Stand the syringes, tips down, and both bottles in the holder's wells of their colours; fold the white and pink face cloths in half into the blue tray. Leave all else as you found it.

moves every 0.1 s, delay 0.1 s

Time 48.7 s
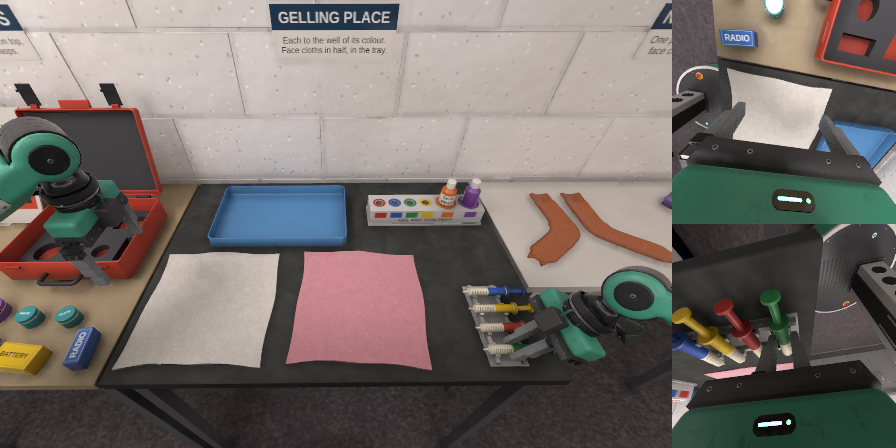C545 R582643311450587500499500400020e662565240 L403609340500600500501500600110e347582271 E500544

hold
R500499499500500500495
hold
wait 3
R500495500501499500500
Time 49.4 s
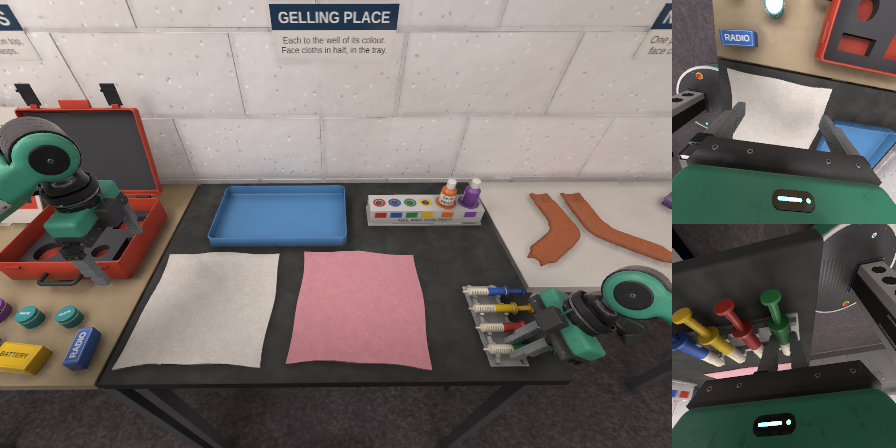C545 R582643311450587500499499400016e662565240 L403609340500600500501500600110e347582271 E500544

R499491501502499499500
R498485505504497497500
R497480510506494494500
R496478515508492492500
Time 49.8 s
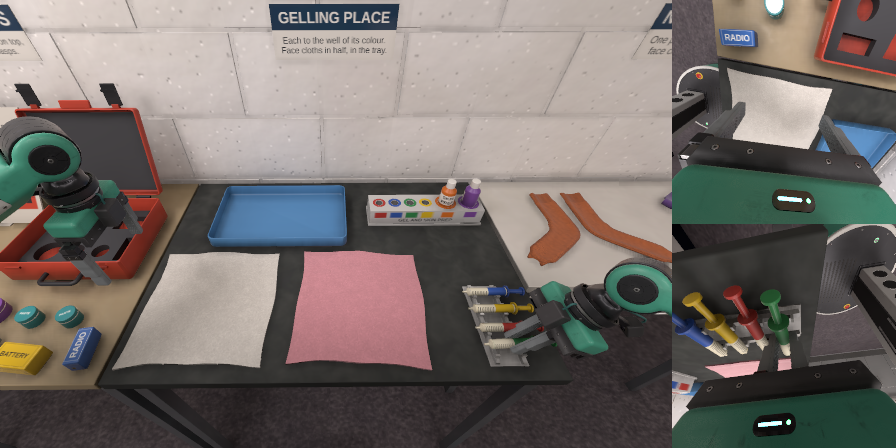C545 R582639313453588502503504400016e662564240 L403609340500600500501500600110e347582271 E500544

R495478519510490490500
R493481522510489490500
R492483524511489489500e495506529
R492487527511490489500
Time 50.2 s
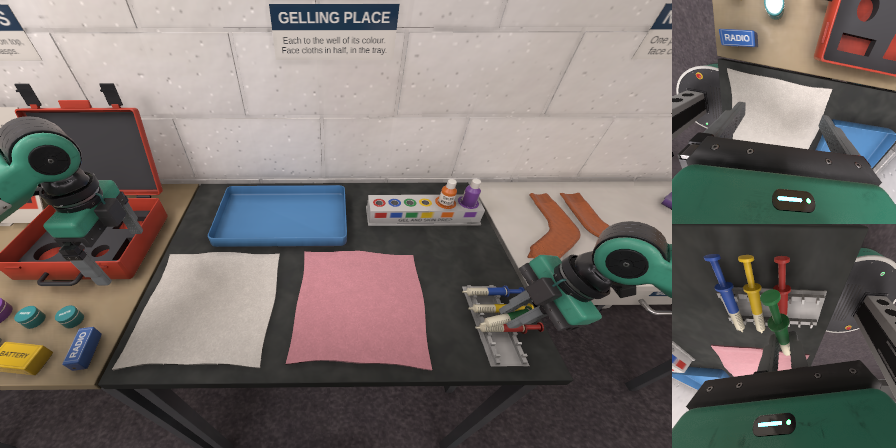C545 R579630322465593508519516403016e661567247 L403609340500600500501500600110e347582271 E500544

R492489528511490489500
R491491528511489490500
R491491529511489490500
R491491529511490490500
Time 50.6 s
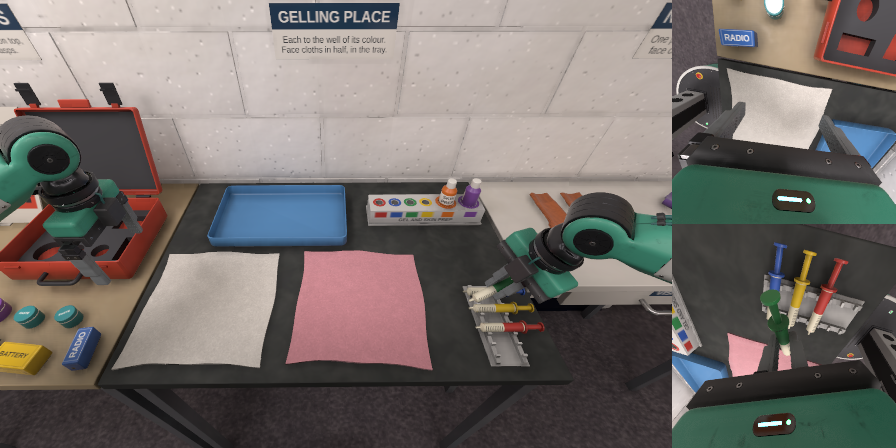C545 R576625334478596519538526411016e658569260 L403608340500600500501500600110e347582271 E500544

R490491529511490489500
R490491529511489489500
R490491529511489490500
R491491529511489490500
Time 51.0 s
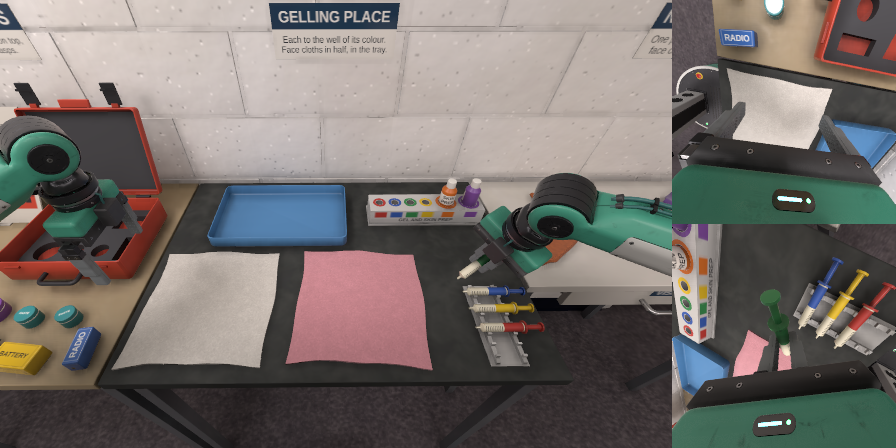C545 R572621347490594531556532423016e653572273 L403608340500600500501500600110e347582271 E500544

R490491530512489489500
R490491530512490489500
R490492530511490490500
R489493529511489490500e485498522
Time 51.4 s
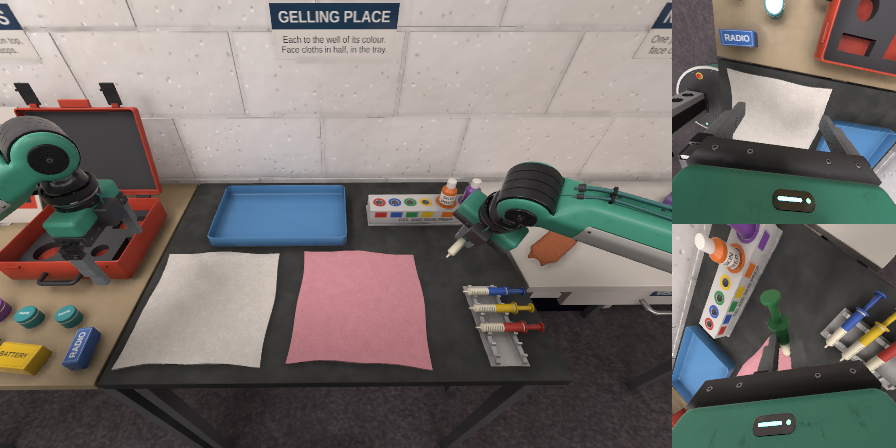C545 R568618361499589546572533439016e647573283 L403608340500600500501500600110e347582271 E500544

R489493530511489490500
R490492530511489490500
R490492530511489490500
R489492529512489489500
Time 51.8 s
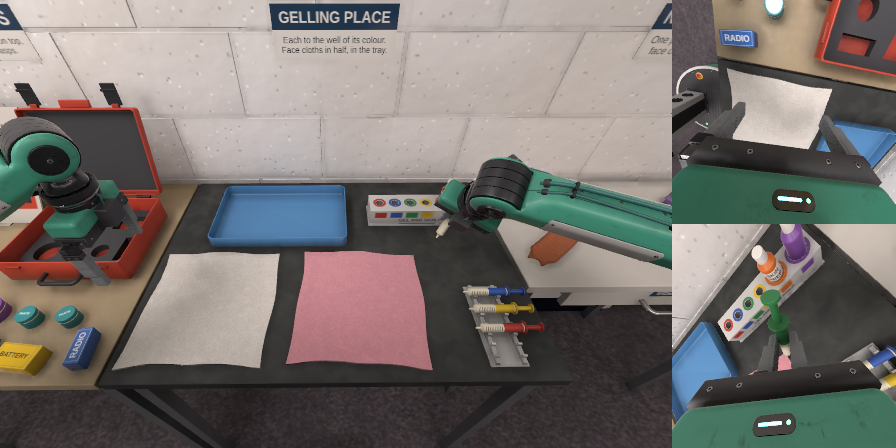C545 R563615374503581559586528457016e642573292 L403609340500600500501500600110e347582271 E500544

R488493529512489489500
R489493530511489490500
R489494529511490490500
R489496528511489490500
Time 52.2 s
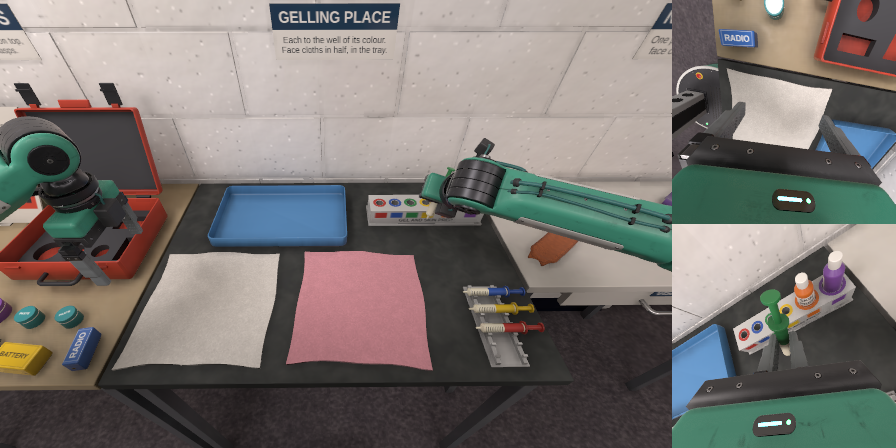C545 R558613388505569572595519475016e636574299 L404609340500600500501500600110e347582271 E500544

R489501527511489490500
R490507526511490490500
R490512524510490491500
R493513523508492493500
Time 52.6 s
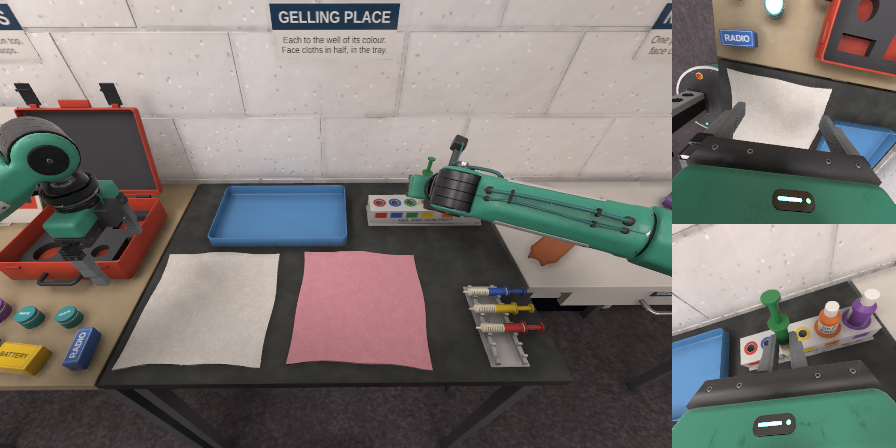C545 R553614400503556583600506492016e631575304 L404609340500600500501500600110e347582271 E500544

R495513522506494495500
R498510517
R500506510
R501502504
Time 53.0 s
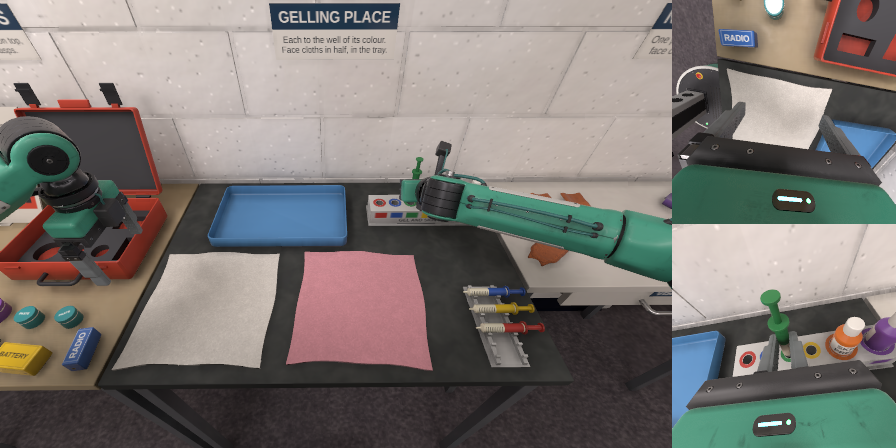C545 R551619409500551586600500500016e627579306 L404609340500600500501500600110e347582271 E500544

hold
hold
R501502499
R501505499
R501511498501500500500e498503501
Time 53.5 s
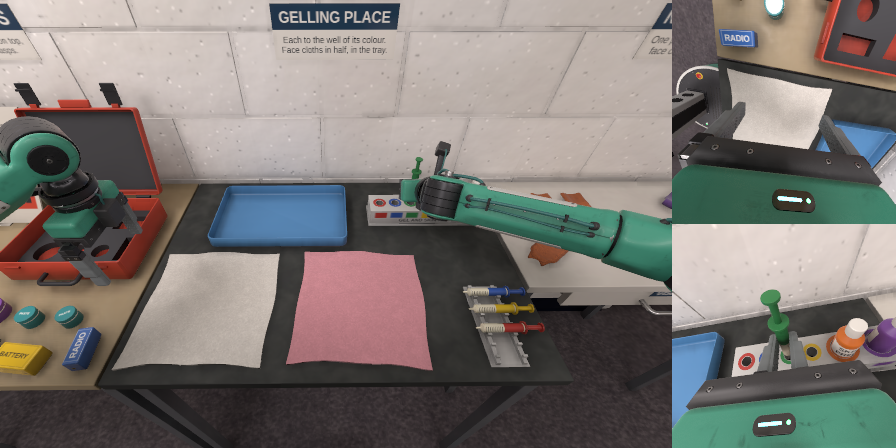C545 R552620409500551586600500500016e626579307 L404609340500600500501500600110e347582271 E500544

R501516498
R501519499
R501519499
R500516498
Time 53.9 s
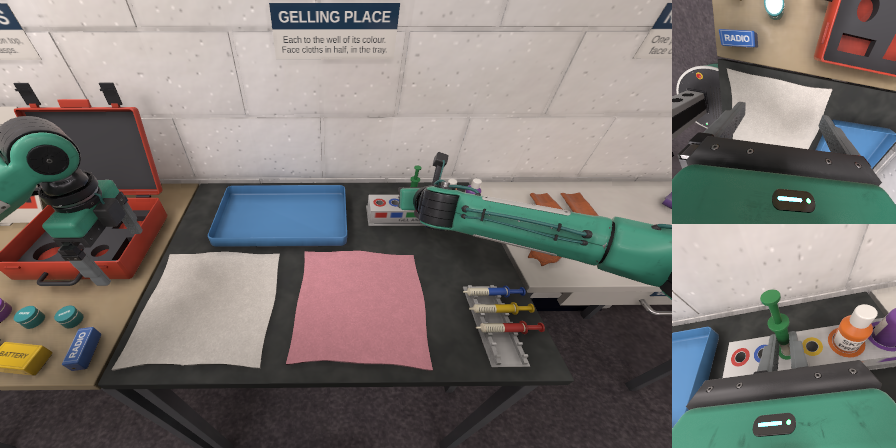C545 R552627409500550587600500500016e626582307 L404609340500600500501500600110e347582271 E500544

R500510498
hold
hold
hold
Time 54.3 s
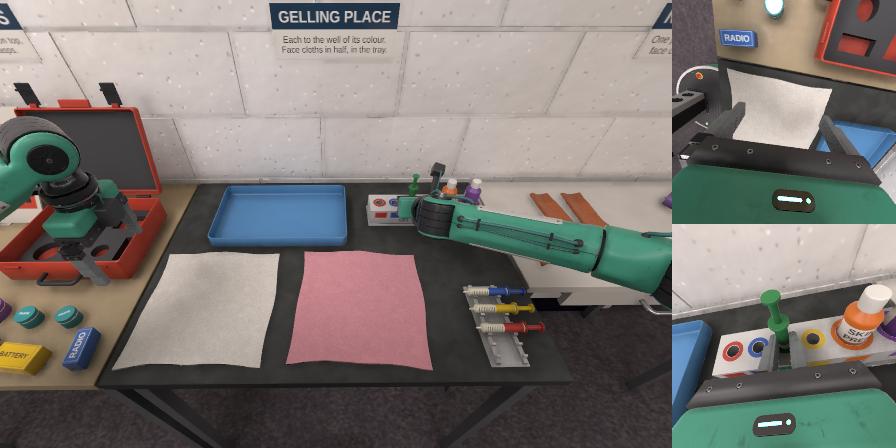C545 R552632409500550587600500500016e625585306 L404609340500600500501500600110e347582271 E500544

R501499500500500500511
hold
hold
hold
